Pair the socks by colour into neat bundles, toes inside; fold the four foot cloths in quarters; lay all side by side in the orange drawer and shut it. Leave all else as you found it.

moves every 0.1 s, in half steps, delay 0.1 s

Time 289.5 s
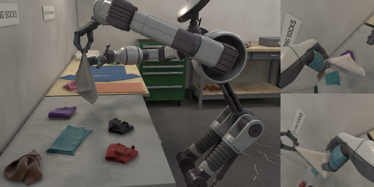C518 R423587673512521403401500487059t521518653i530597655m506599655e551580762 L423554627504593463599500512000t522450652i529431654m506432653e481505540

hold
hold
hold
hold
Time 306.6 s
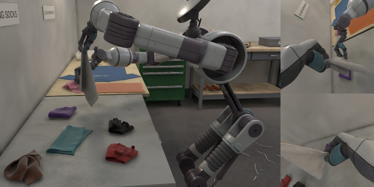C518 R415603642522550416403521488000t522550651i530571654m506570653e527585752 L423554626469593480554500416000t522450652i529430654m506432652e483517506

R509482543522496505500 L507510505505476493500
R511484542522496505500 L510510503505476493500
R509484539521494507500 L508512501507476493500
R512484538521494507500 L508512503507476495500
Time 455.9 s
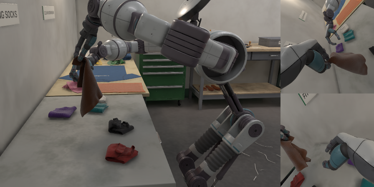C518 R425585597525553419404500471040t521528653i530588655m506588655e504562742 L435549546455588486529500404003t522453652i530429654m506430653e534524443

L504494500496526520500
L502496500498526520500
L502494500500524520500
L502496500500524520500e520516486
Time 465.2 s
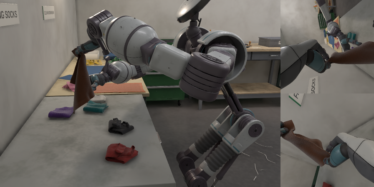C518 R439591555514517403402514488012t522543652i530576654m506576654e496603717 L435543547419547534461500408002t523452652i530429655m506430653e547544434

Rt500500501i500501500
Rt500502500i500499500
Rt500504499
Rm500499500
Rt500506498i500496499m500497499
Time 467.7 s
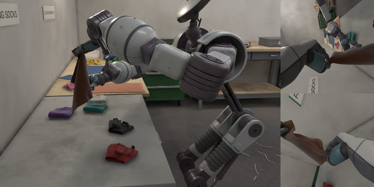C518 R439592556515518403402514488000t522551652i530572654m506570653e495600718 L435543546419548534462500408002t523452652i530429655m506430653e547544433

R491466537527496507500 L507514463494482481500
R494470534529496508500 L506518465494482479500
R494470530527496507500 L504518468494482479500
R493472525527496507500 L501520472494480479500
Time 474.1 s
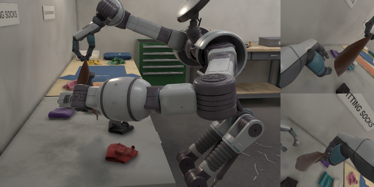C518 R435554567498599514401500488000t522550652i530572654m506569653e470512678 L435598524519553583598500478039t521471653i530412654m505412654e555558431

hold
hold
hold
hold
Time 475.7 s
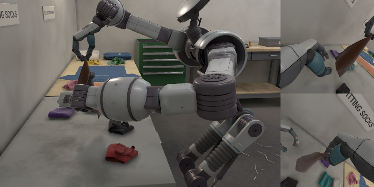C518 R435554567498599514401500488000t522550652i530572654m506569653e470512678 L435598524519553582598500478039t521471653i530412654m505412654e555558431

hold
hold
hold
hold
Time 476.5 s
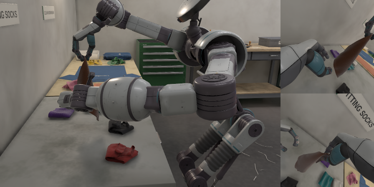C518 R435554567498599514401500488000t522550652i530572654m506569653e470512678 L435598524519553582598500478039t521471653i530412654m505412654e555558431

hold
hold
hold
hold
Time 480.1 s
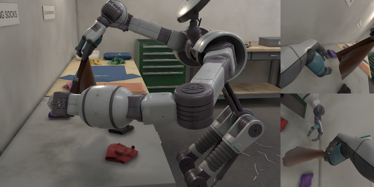C518 R436552567455587520460500408000t523551652i530572654m506569652e474517695 L426600525531548582594500465039t521471653i530412654m506412654e541568438

R502500502501480506500 L494502499
R500500502501484506500 L494502501500502498500
R500498500502484504500 L496500502i500501500
R502500500502486504500 L496502502500502500500e493512505
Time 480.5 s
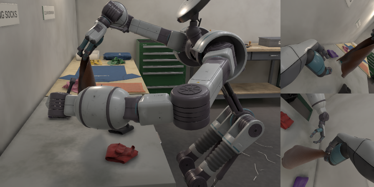C518 R436551567448584514474500403000t523551652i530572654m506569652e474519698 L425600525533547582593500463039t521471653i530412654m505412654e539569439

R502500502502488504500 L496502500502502500500
R502500502500488504500 L496502500
R500500500500490504500 L496498500500502500500
R500500500500492502500
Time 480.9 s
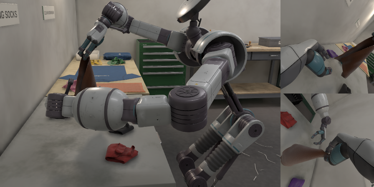C518 R436551567444582509483500401000t523551652i530572654m506569652e475521701 L424601525534547582592500462039t521472653i530413654m505412654e537571440

R500500500 L498500500
R500500500500498500500
hold
hold
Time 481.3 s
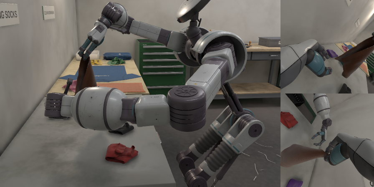C518 R436551567443582508486500401000t523551652i530572654m506569652e475522701 L424601525535547581592500461039t521472653i530413654m505412654e537571440

hold
hold
hold
hold
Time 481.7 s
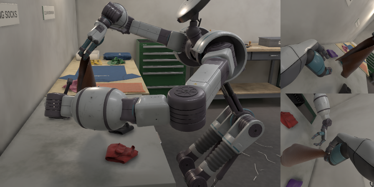C518 R436551567443582508486500401000t523551652i530572654m506569652e475522701 L424601525535547581592500461039t521472653i530413654m505412654e537571440

hold
hold
hold
hold
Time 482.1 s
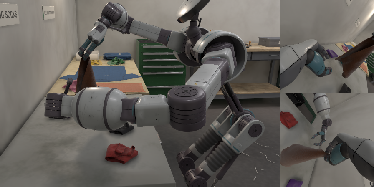C518 R436551567443582508486500401000t523551652i530572654m506569652e475522701 L424601525535547581592500461039t521472653i530413654m505412654e537571440

hold
hold
hold
hold
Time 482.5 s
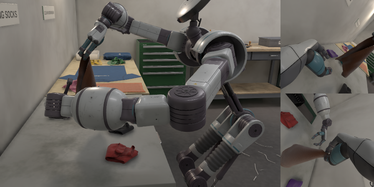C518 R436551567443582508486500401000t523551652i530572654m506569652e475522701 L424601525534547581592500461039t521472653i530413654m505412654e537571440

hold
hold
hold
hold
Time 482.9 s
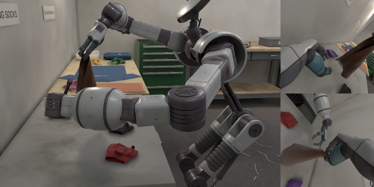C518 R436551567443582508486500401000t523551652i530572654m506569652e475522701 L424601525534547581592500461039t521472653i530413654m505412654e537571440

hold
hold
hold
hold
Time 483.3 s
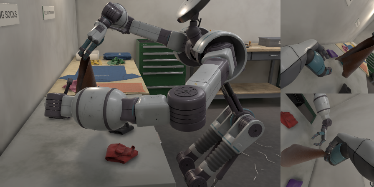C518 R436551567443582508486500401000t523551652i530572654m506569652e475522701 L424601525534547581592500461039t521472653i530413654m505412654e537571440

hold
hold
hold
hold
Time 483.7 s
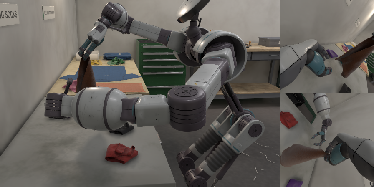C518 R436551567443582508486500401000t523551652i530572654m506569652e475522701 L424601525535547581592500461039t521472653i530413654m505412654e537571440

hold
hold
hold
hold
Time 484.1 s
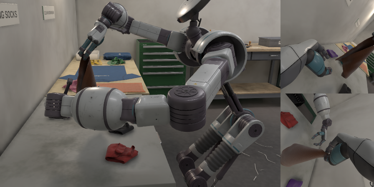C518 R436551567443582508486500401000t523551652i530572654m506569652e475522701 L424601525535547581592500461039t521472653i530413654m505412654e537571440

hold
hold
hold
hold
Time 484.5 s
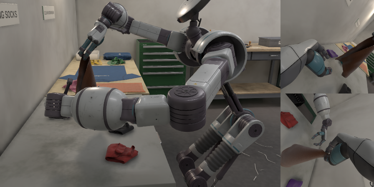C518 R436551567443582508486500401000t523551652i530572654m506569652e475522701 L424601525535547581592500461039t521472653i530413654m505412654e537571440

hold
hold
hold
hold
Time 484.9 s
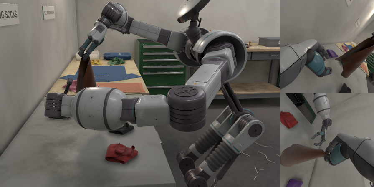C518 R436551567443582508486500401000t523551652i530572654m506569652e475522701 L424601525535547581592500461039t521472653i530413654m505412654e537571440

R500500502500496500500e503496504
R500500502500490500500
R500498502500488500500
R500500502500486500500
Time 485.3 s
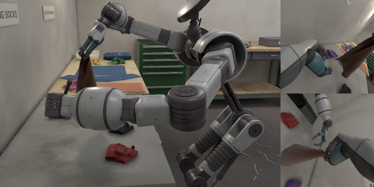C518 R436551567443582505492500400000t523551652i530572654m506569652e476522703 L424600525534547581592500461039t521472653i530413654m505412654e537570440

R500500502500482500500
R500502502500478500500
R500500502500476500500
R500500504500474500500
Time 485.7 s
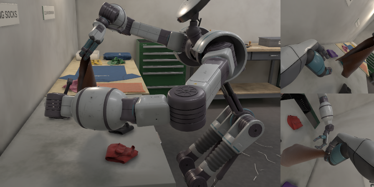C518 R436551567442582496507500400000t523551652i530572654m506569652e476525705 L424601525534547581592500461039t521472653i530413654m505412654e537570440

R500498504500470500500
R500500504500468498500e503520512
R498500504498468498500
R498500504498468500500
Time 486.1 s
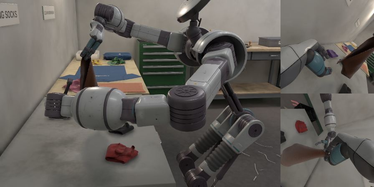C518 R436551568445582483530500405000t523551652i530572654m506569652e477530708 L424601525534547581592500461039t521472653i530413654m505412654e537571440

R498502502500470500500
R498500502500474500500
R498502502500478498500
R500500502500480498500e497508496
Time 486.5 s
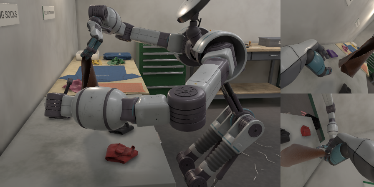C518 R436551568450582472548499412000t523551652i530572654m506569652e476536708 L424601525534547581592500461039t521472653i530413654m505412654e537571440

R500500502502484500500
R500498500500488500500
R500502500500490500500
R498500500500490500500
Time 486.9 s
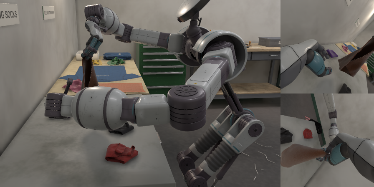C518 R436551568453582467557500418000t523551652i530572654m506569652e475538707 L424601525535547581592500461039t521472653i530413654m505412654e537570440

hold
R500500500500496500500
hold
hold
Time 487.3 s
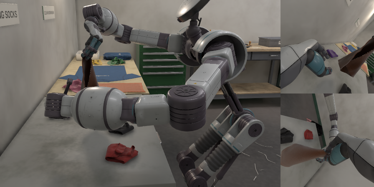C518 R436551568454582465560500420000t523551652i530572654m506569652e475539707 L424601525535547581592500461039t521472653i530413654m505412654e537570440

R500500500
hold
hold
hold
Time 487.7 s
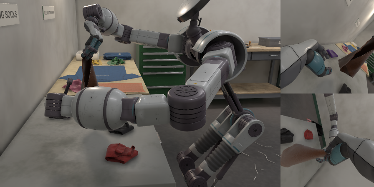C518 R436551568454582465560500420000t523551652i530572654m506569652e475539707 L424601525534547581592500461039t521472653i530413654m505412654e537570440

hold
hold
hold
hold
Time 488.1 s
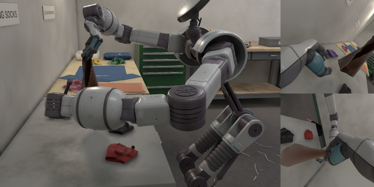C518 R436551568454582465560500420000t523551652i530572654m506569652e475539707 L424600525534547581592500461039t521472653i530413654m505412654e537570440

hold
hold
hold
hold
L516500504504486500500t501499500m500501500e538512482
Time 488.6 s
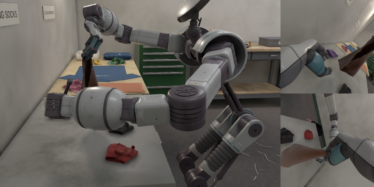C518 R436551568454582465560500420000t523551652i530572654m506569652e475539707 L424601525535547581592500461039t521472653i530413654m505412654e537570440

L530500506508470501500t501495500i500503500m500502500e575518467
L538500505510464501500t501500500i500499500m501500500
L537496507510466503500t500497500i500502500m500501500
L535498510510468503500t500501500i500500501
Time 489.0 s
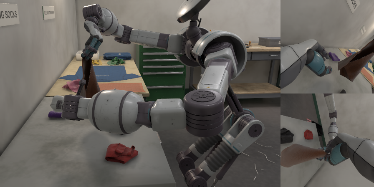C518 R436551567454582465560500420000t523551652i530572654m506569652e475539706 L429600526514542590599503483036t522470653i530414654m506413654e553572433

L531500512508468503500i500501500m500502500
L527502511508470503500t500498500i500502500
L527502513508472503500t500499500i500501499
L525500513506474503500
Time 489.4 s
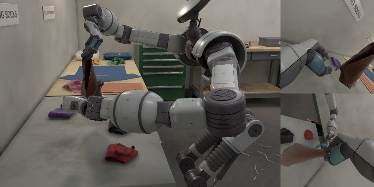C518 R436551568454582465560500420000t523551652i530572654m506569652e475539707 L435600529492537593600505506033t522468653i530416655m506415654e565569429

L521498513505476505500
L518500514505480505500
L516502516504484502500
L512500516504486502500
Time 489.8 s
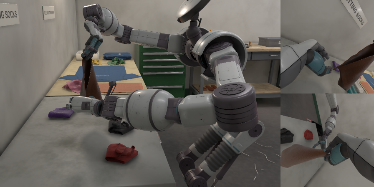C518 R436551568454582465560500420000t523551652i530572654m506569652e475539707 L438600532477533591597508522033t522468653i530416654m506415654e569562427

L510500515504486502500i500499500m500501500
L510502515502488500500t500499500
L506500515500490500500t500496499i500502500m500502499
L504502515500494502500t499500500i500501500m499500500
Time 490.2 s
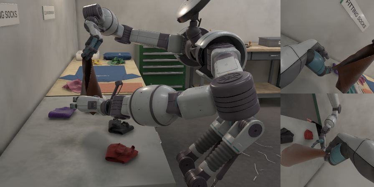C518 R436551568454582465560500420000t523551652i530572654m506569652e475539706 L440599535468531589595508531031t522467653i530415654m506416654e567556427

L502502516t500499500i500499500m500501500
L498502516500498500500t500502501i500500501m500499501
L496502518
L496504520i500501500
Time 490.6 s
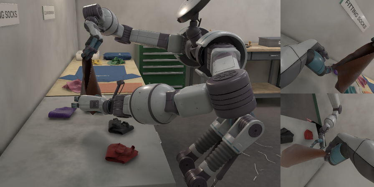C518 R436551568454582465560500420000t523551652i530572654m506569652e475539706 L440600539466531589594509533032t522468653i530416655m506416655e564555428

L496506520
L493506521
L493508523
L491508523
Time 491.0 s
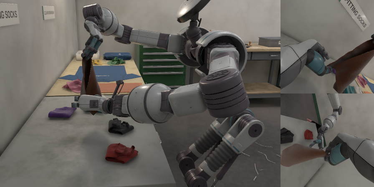C518 R436551568454582465560500420000t523551652i530572654m506569652e475539706 L438601543466531589594509533032t522468653i530416654m506416655e559555429

L489510523
L489510525
L487510525
L490508517
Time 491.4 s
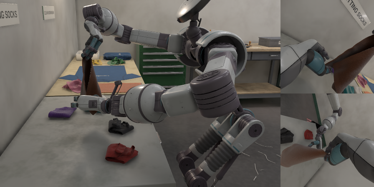C518 R436551568454582465560500420000t523551652i530572654m506569652e475539706 L436603549466531589594509533032t522468653i530416654m506416655e553556431

hold
hold
hold
Lt500498500m500502500
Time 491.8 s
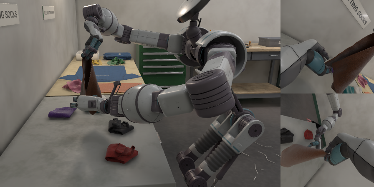C518 R436551568454582465560500420000t523551652i530572654m506569652e475539706 L435604549466531589594509533032t522468653i530416654m506416655e552556432

Lt500496500i500504501m500504500
Lt500496499i500501500m500502499
Lt500499500m500501500
Lt500498500i500502500m500502500
L502500500t500497500i500505500m500505500
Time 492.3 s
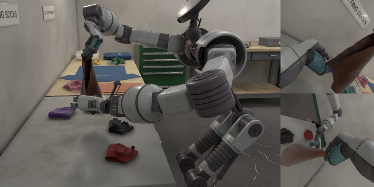C518 R436551568454582465560500420000t523551652i530572654m506569652e475539707 L435604549466531589594509533026t522465653i530418655m506419655e552556432

Lt500496500
Li500502499m500501499
Lt499501500i500501500m500501500
Lt499498500i500504500m500503500
L502500500t500497500i500503500
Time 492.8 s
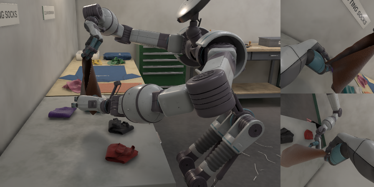C518 R436551568454582465560500420000t523551652i530572654m506569652e475539707 L436604549466531589594509533019t521462653i530422654m506423654e552556432

Lt500497500i500501500m500500499
Lt501493498i500503499m500501499
Lt500499500i500501500m500501500
Lt500497499i500502499
